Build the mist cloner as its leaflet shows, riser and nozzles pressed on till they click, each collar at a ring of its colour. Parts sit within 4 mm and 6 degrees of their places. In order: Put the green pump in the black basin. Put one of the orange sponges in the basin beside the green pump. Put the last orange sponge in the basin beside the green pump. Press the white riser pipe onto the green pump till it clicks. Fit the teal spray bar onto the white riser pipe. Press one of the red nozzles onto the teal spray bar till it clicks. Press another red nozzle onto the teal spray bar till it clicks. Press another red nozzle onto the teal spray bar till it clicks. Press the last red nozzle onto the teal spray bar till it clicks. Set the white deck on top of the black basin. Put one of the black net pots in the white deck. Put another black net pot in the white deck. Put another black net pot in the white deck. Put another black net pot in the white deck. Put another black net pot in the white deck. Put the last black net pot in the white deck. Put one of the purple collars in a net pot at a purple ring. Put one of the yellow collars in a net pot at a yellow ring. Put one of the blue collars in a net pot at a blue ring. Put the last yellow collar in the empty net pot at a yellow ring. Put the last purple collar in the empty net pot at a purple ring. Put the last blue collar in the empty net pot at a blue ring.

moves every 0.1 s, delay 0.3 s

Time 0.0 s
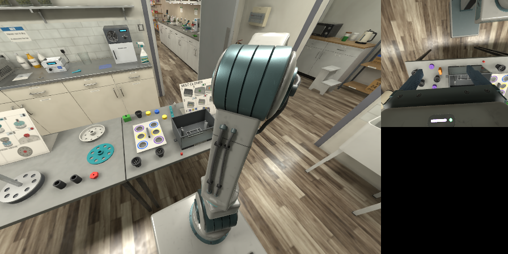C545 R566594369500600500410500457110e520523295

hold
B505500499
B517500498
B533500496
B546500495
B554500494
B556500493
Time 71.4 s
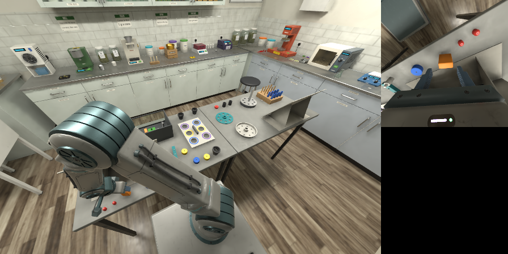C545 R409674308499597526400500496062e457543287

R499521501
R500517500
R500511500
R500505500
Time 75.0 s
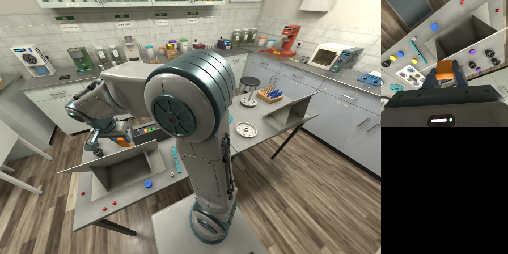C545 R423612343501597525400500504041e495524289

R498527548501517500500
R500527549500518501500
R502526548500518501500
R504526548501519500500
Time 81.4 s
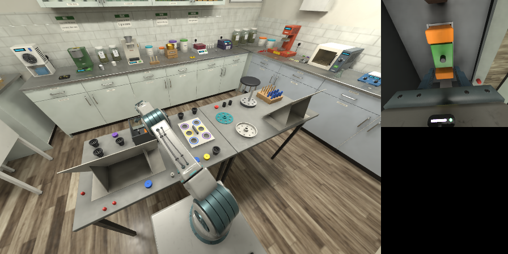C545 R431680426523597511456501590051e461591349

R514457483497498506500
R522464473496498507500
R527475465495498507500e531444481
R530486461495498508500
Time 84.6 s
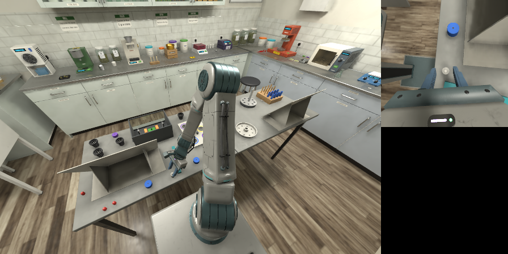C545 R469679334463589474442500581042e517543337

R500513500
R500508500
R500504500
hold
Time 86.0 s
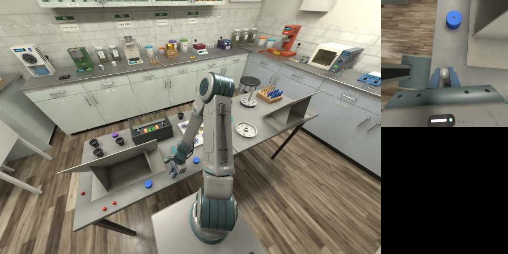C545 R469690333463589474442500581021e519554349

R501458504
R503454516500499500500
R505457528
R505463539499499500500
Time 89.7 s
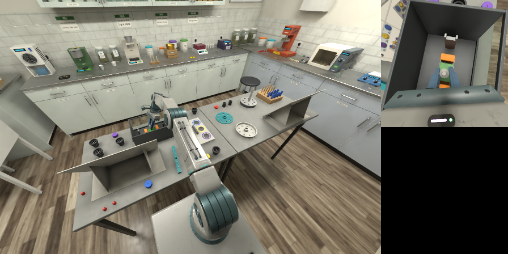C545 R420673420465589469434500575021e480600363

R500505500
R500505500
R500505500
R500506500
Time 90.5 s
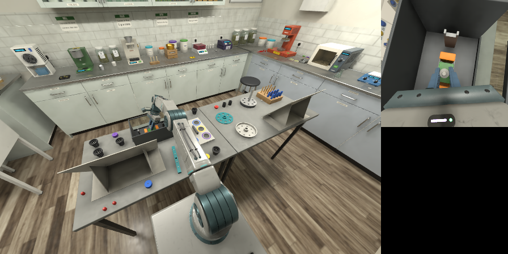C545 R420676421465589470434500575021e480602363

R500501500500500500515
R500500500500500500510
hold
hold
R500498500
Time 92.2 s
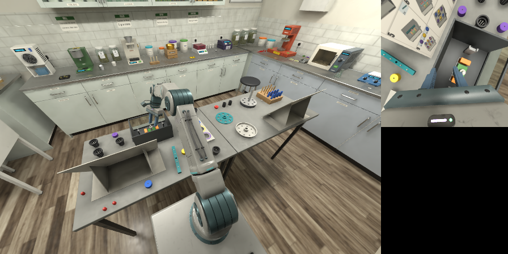C545 R435653404479593468415499553042e489564351

R533505466505480498500
R533507466505481498500
R533511467505481499500
R532514467505481499500
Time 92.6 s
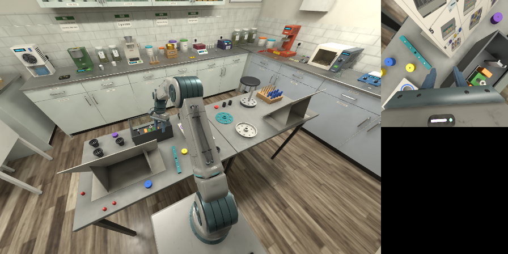C545 R450654389491595471404499527042e496550342

R532519467505481499500
R530525469505482500500
R526533474505484500500
R520537480504486500500
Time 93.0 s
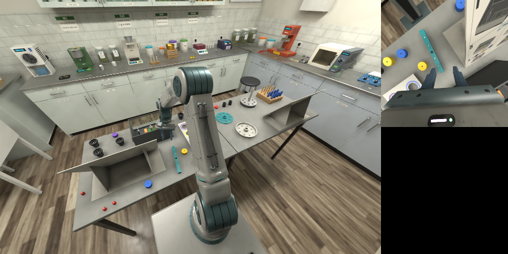C545 R464659375500597478400500499042e500542333

R512536487503488500500
R506531494502492501500
R502523498501496501500
R501516500501498500500
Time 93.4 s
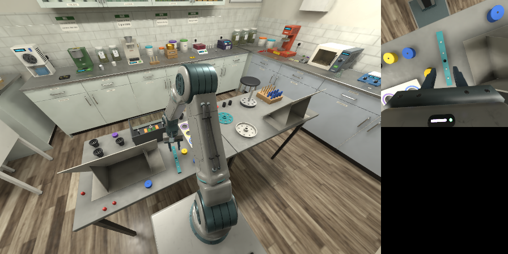C545 R474673365504599485403500476042e500543335

R500508500
hold
hold
hold
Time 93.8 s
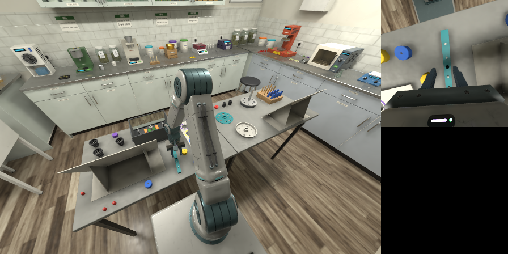C545 R475682364504599487404500471042e499547339

hold
R496506500
R493513499
R494518499
R497519499
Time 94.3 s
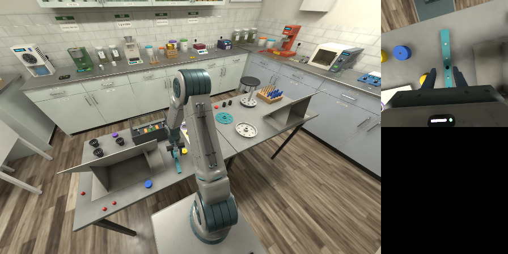C545 R475683364504599487404500470042e498547339

R500516500
R500511500
R500506500
hold
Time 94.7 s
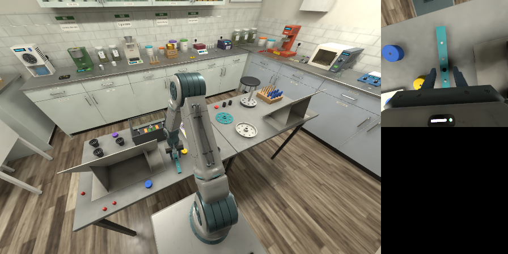C545 R473689363504599487404500470042e495552343

hold
R500499500500500500468
hold
hold
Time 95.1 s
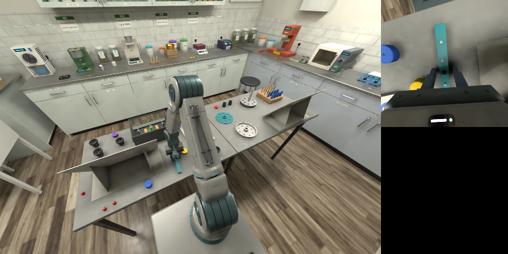C545 R473692364504599487404500471042e494554344

hold
hold
hold
R500492500
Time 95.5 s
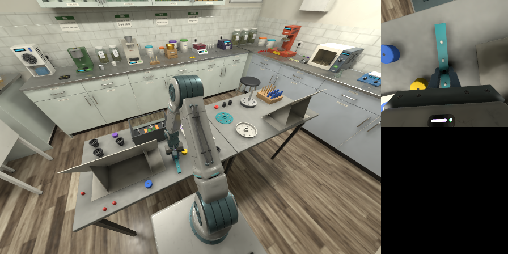C545 R473692364504599487404500471021e494554344

R500482500e510488492
R500469500500501500500
R501459500500502500500
R500452504500507500500
R499449509499512500500
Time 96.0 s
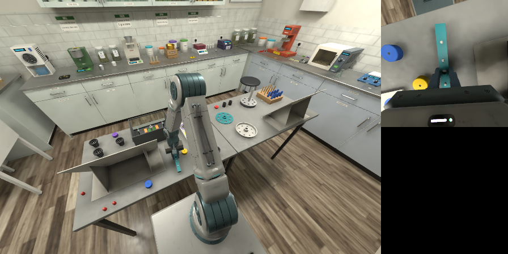C545 R472685364504599487404500471021e497549341

R498453520499516500500
R498460530499518500500
R497471539500519500500
R497482544500519500500
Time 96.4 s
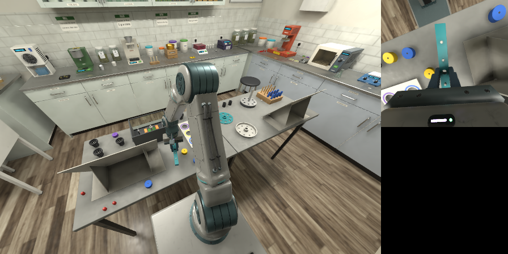C545 R472665368502599486401500486021e503539330

R496491545500519500500
R494495544500519500500
R489497542501519500500
R485497540501519500500
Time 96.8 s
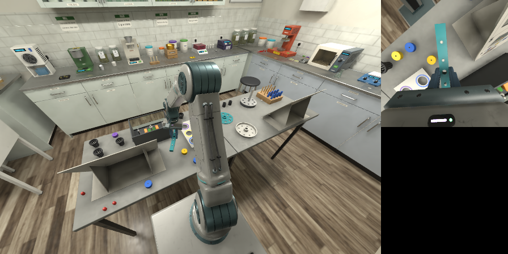C545 R471655385498599486401500514021e503541333

R480497538500518500500
R476497535500518500500
R470497531501519500500
R465497526501519500500
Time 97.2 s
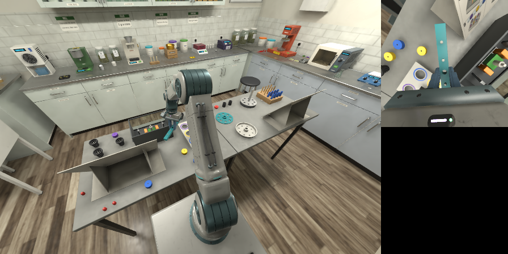C545 R466654401495599487408500538021e500547340

R461497521501519500500
R458498518501519501500
R453499514501519501500
R451501512500518500500
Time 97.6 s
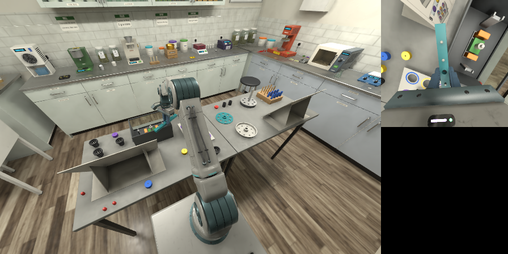C545 R453653413492599488421501562021e492557347

R453507510500516500500
R458514508500515501500
R470520506501512501500
R482522504501509500500
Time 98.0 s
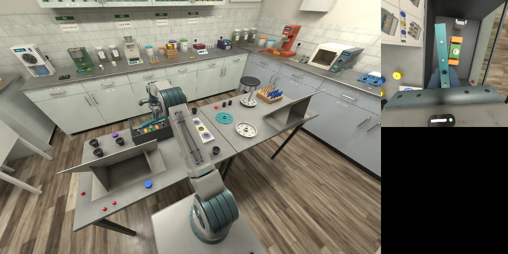C545 R433653419489599491441501581021e480568350

R492519502
R497514500500502500500
R500508500
hold
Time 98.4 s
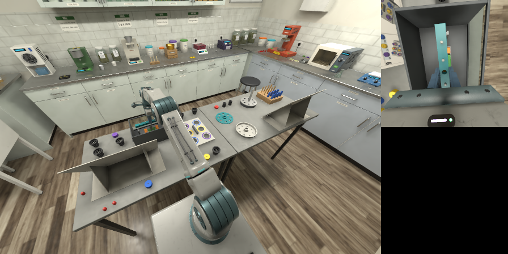C545 R421661421488599493455500589021e472579352

hold
hold
hold
hold
R501502500500500501500
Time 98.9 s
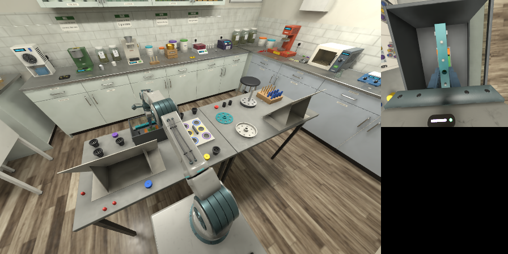C545 R421664421487599493456500590021e471581352

R501504499
R500505499
R500506499
R500506500
R500506500
R500505500
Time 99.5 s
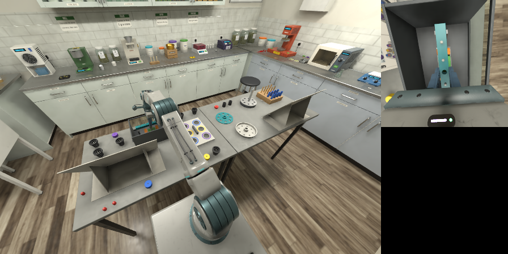C545 R421666421486599493456500590021e471581352

R500506500
R500506500
R500506500
R500505500
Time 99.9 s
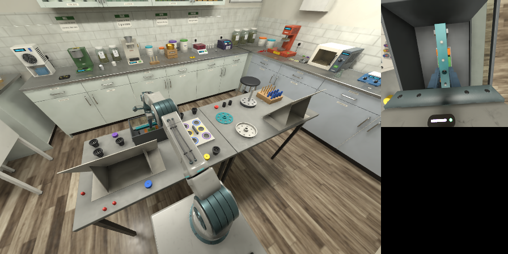C545 R421668421487599493456500590021e471583353

R500503500
hold
hold
R500501500499500501514
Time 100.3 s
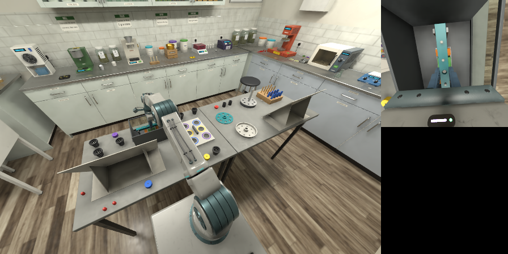C545 R421671421487599493456500590021e471584353

R500501500499500501510
hold
hold
R500495500
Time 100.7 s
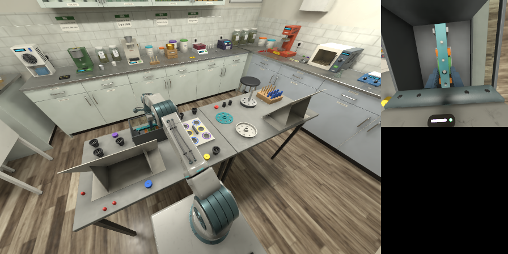C545 R421671421487599493456500590035e471584353

R501487500
R500478494501500500500
R498472483501498499500
R496469471501496499505e504461481
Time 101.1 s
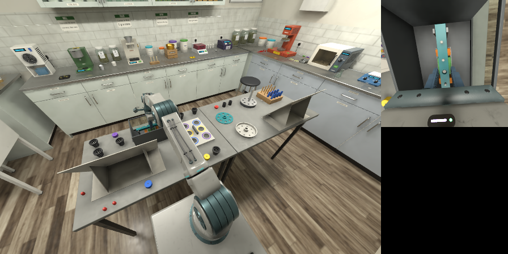C545 R421670421486599493456500590031e471584353

R495470461500495499500
R495471455500494499500
R493472453500493499500
R493472453500493499500
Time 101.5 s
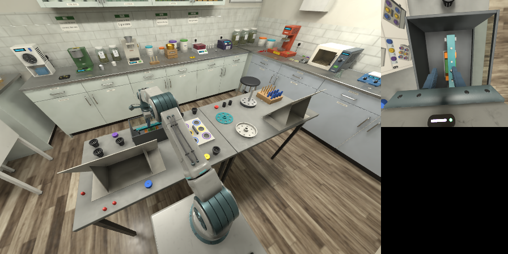C545 R420657410488599494452500588036e473568345

R494473454500493499500
R495473454500492499500
R494473453500491499500
R494473452501491498500
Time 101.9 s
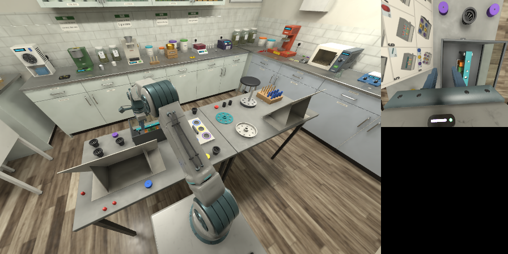C545 R417646393489599493444500583036e474555335

R494474452501492498500
R494475452501491499500
R494476453500491499500
R494477452500491499500
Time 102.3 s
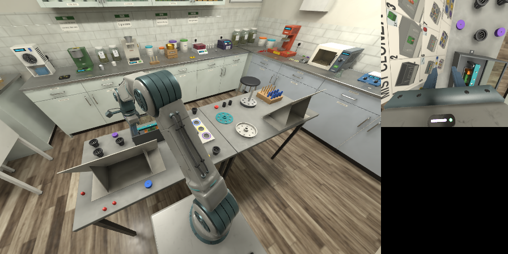C545 R415635373492599494434499575036e477543321

R494479450501491499500
R494482449501490498500
R494485449501490498500
R494490449501491499500
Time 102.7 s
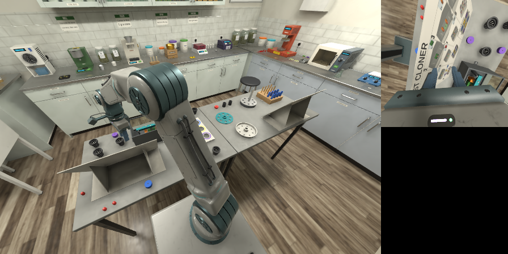C545 R412624349494600494424499565036e482532305

R494497448501491499500
R492507448501491499500
R488519452501491499500
R485528458501491499500
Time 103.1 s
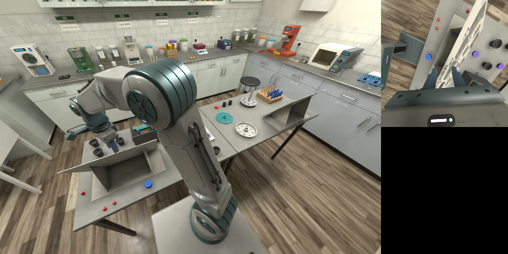C545 R410620330496600496416499555036e485529298

R484534464501492500500
R483539468500492500500
R482542473501492500500
R481545476501492500500
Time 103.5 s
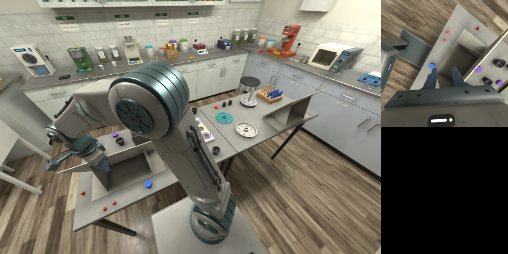C545 R405629311498600497410500543036e482529293

R481546478501493500500
R482547481501494500500
R482547482501494500500
R484547484501494500500e467527501
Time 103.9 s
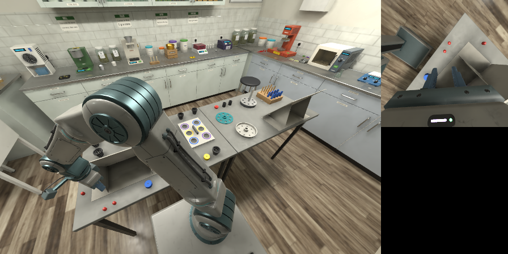C545 R396649298499600499405500531036e466537293

R487545486
R491541491500498501500
R495535494
R498528498
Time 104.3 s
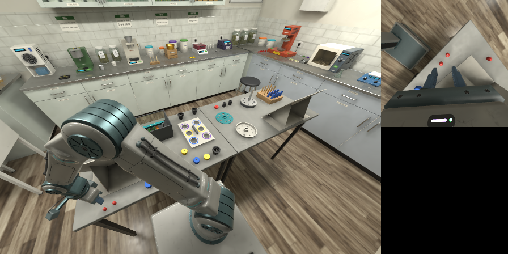C545 R389669291500600500403500524036e452549293

R499520499500500500500
R500513500
hold
hold
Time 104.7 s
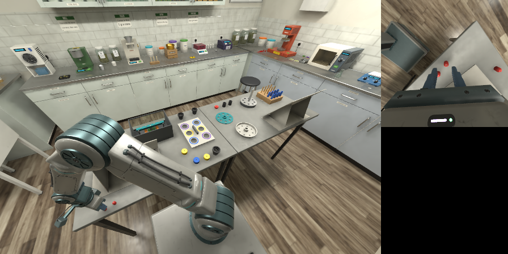C545 R388681290500600500403500523036e446555293

hold
hold
R497506501
R496512501
R496518501
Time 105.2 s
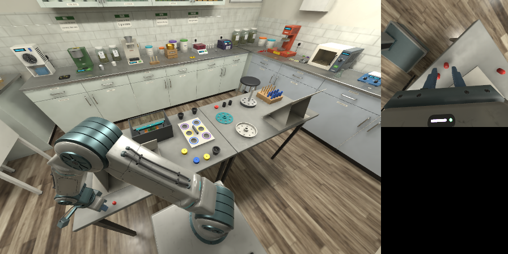C545 R388683290500600500403500523036e444557293

R498518501
R500515500
R500510500
R500505499
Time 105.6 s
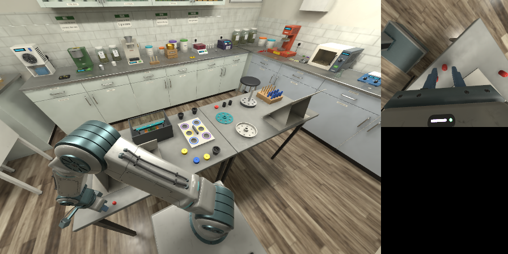C545 R386689290500600500403500523036e440562293

hold
R501500500
R501500500500500500471
hold
